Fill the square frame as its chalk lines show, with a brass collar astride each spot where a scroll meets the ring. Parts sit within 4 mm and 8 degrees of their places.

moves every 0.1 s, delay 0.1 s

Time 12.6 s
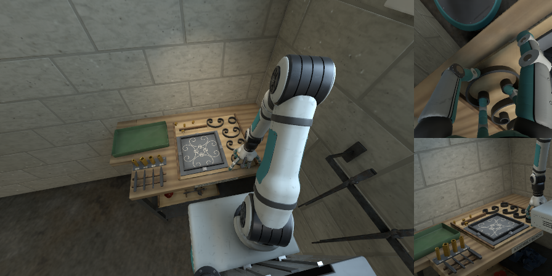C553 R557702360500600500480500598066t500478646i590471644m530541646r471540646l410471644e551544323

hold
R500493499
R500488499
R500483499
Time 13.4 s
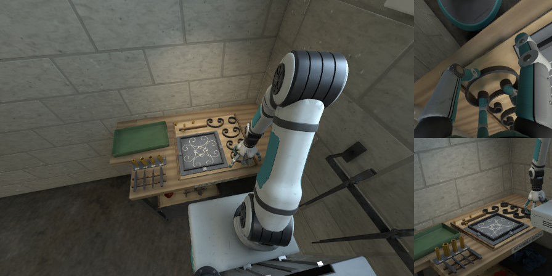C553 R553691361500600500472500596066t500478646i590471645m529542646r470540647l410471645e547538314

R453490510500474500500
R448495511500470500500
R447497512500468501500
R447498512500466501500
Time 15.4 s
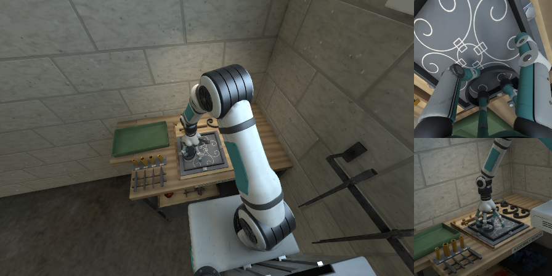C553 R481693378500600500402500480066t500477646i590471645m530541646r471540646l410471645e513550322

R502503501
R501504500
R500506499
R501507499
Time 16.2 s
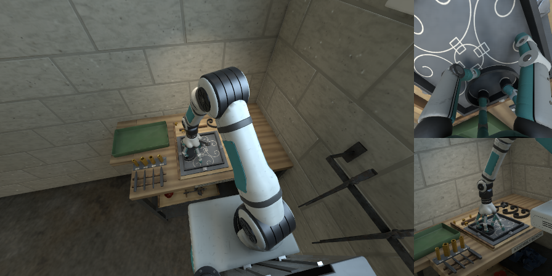C553 R481698379498600500402498479066t500477646i590471645m530541646r471540646l410471645e512553325

hold
hold
hold
hold
R501498499500499500500
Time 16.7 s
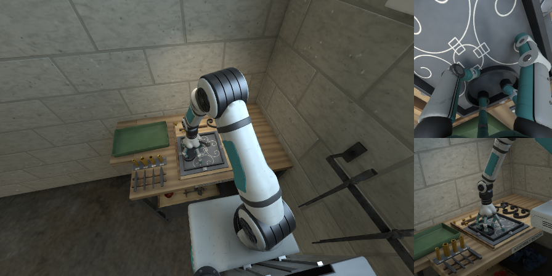C553 R481699378498600500402498479066t500477646i590471645m530541646r471540646l410471645e511554326

hold
R501499500t500510495m492490497r509490497
Rt500504498m497497499r503497499
Rt500499500m500501500r499500500
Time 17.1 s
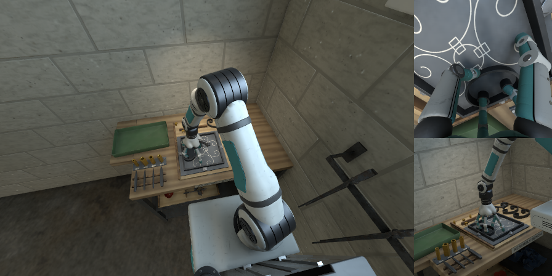C553 R481699379498600500402498478067t500477646i590471645m530542646r470540646l410471645e511554326

hold
Rt500499500m501500500r500501500
Rt500499500m501500500r500501500
Rt500498500m501502500r499502500
R501498499m501502500
R501494499i502500499l499500499
R501490499t500494500i511496494l489496494
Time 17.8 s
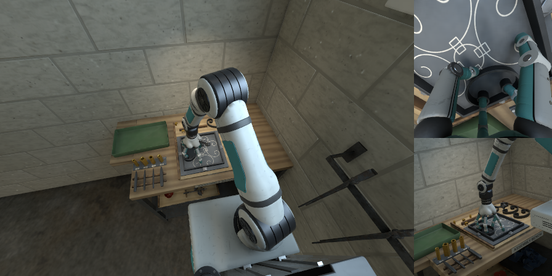C553 R481698379498600500402498478073t500474646i590471644m532544646r469543646l410471645e512554325

R501486499t500487500i516495490m502503500r498503500l484495490
R503483500t500482500i515495490m504506500r496506500l486496491
R510480504501498500500t500480500i512496491m506508500r494508500l489497492
R519480510500496500500t500483500m507509500r493509500l493498495
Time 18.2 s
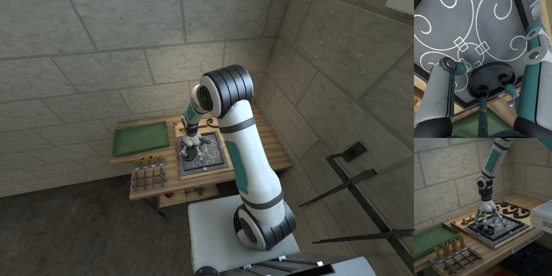C553 R483692379498600500403498477094t500455647i607465634m536549646r465548647l394466635e514550323

R533485519500493500500t500488500i505498496m505507500r495507500l495498496
R544491527500491500500t500494500m503504500l496498497
R550496531500490500500m500501500r500501500
R552498531500489499500m499499500r501499500
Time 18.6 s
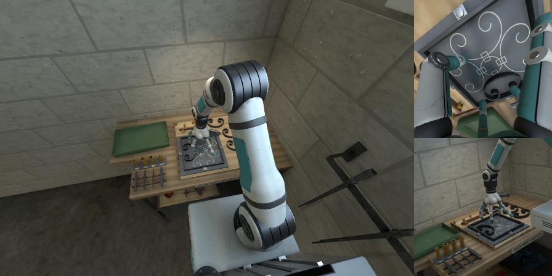C553 R499688390498600500406498466112t500443647i612463630m540556646r461554647l388463630e523549326

R553499531501488499500m499498500r502498500
R552499531501488499500m498497500r502497500
R552499531501488499500i500500499
R552500531501489499500m498497500r502498500
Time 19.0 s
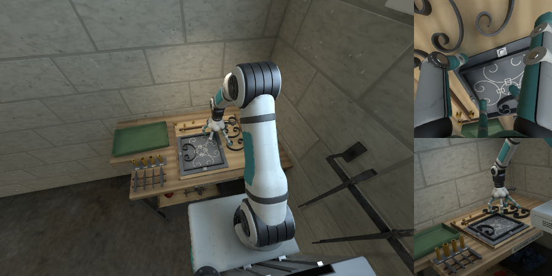C553 R521688403499600500414499449108t500443647i612463630m538553646r462552647l388463629e533553332

R550502529500490499500i501500499r502498500
R545505526500491499500m498497500r502497500
R533511519501494499500i502499498r502497500
R519515510501497500500i504499496m498497500r502497500
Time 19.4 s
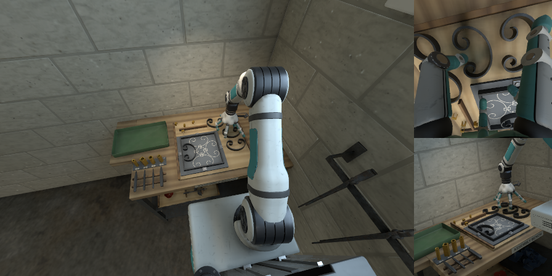C553 R538689414500600500421499439104t500443647i610464632m537551646r464549647l388463629e540558337

R508511503
Rm498497500r501498500
hold
Rm498498500
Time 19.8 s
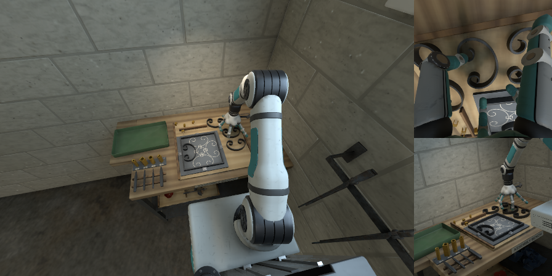C553 R541693415499600500422500438100t500443647i611464631m535547646r466547647l388463629e542562340

R500500500
R500507500
R500516500500499499500
R500519499
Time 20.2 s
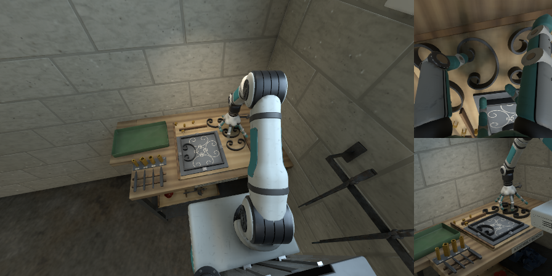C553 R541697416500600500422500438099t500443647i611464631m533547646r466547647l388463629e542564342

R500517499
R501510499
hold
hold
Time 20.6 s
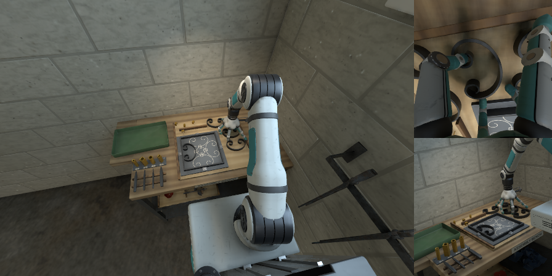C553 R541702416500600500422500437099t500443647i611464631m533547646r466547647l388463629e542567343

Rt500502500i502499498m499498500r501499500
R500499499t500505500m497496500r503496500
Rm497496500
Rt500505500m497496500r503496500
Rt500505500m497496500r503496500
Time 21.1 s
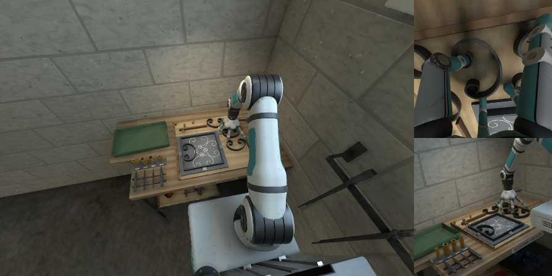C553 R541702416500600500422500437090t500448647i612464630m531543646r468544647l388463629e542567343

Rt500500499m497496500r500500499
Rt500499500m497496500
Rm497496500
Rm497496500
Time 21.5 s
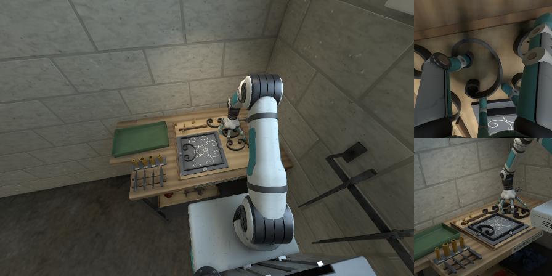C553 R541702416500600500422500437087t500447647i612464630m527538647r468544646l388463629e542567343

Rm497496500r500500501
Rm497496500
Rm497496500
Rm497496500
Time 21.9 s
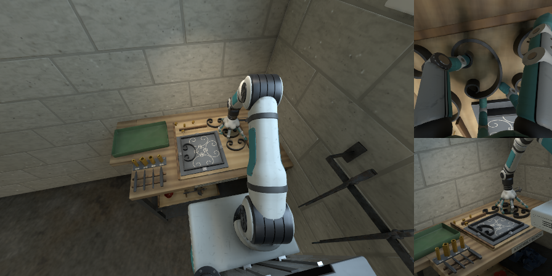C553 R541702416500600500422500437083t500447647i612464630m524533647r468544647l388463629e542567343

Rm499499500
Rt500507499i500500499m497496499r503495499l501501501
Rt500514497i497501502m494491496r507490498l504501503
Rt500519496i495502505m491487495r510486497l506502505
Rt500518496i495502505m491487495l506502505
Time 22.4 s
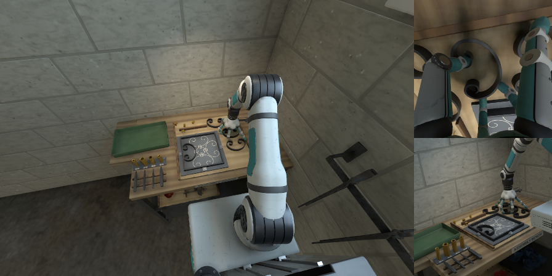C553 R541702416500600500422500437078t500450646i606465635m522532646r470543646l391464633e542567343

Rt500519496i495502504m491486495r510486497l506502505
Ri495502504l506502505
Ri495502503l506502504
Rt500519495i496501503l506502504
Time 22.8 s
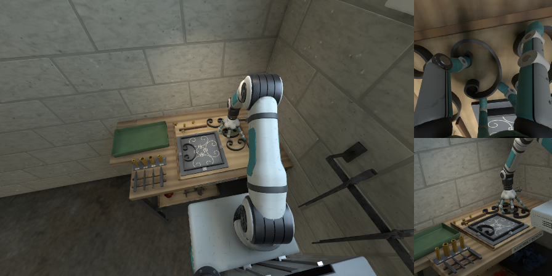C553 R541702416501600500422501437078t500450647i604466637m522531646r470543646l396466637e542567343

R501494499i496501503l506502504
R501489499i494502504l507502504
R501483499i497501502l507502504
R500479498501502501500l507502504
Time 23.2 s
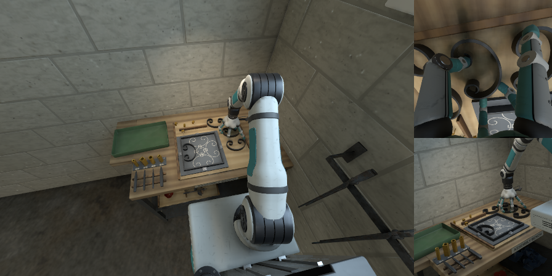C553 R541699416500600500422500437078t500450646i599468641m522531646r470543646l402468641e542565343

R496478494501511501500i498501501l507502504
R492479489500521500500
R487484482499529500500i497501502l504501502
R483489477500535500500i497501502
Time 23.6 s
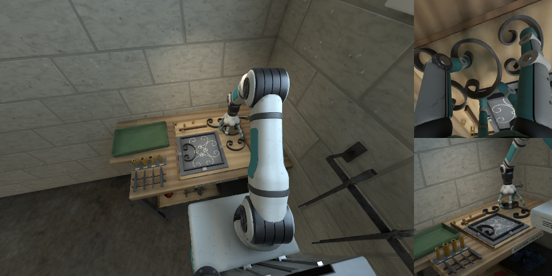C553 R538690411500600500408500461078t500450646i597469642m522531646r470543646l410471645e540558337

R481493475500538500500
R482495476500539500500
R483497477500539500500
R484498478500539500500
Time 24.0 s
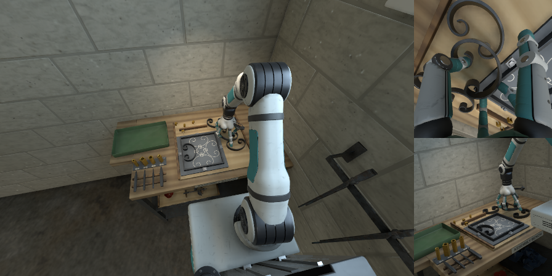C553 R530689402500600501401500517078t500450646i595469643m522531646r470543646l411471645e537552331

R485499479499539501500
R485499480500539501500
R485499479500539500500
R485498479500538500500
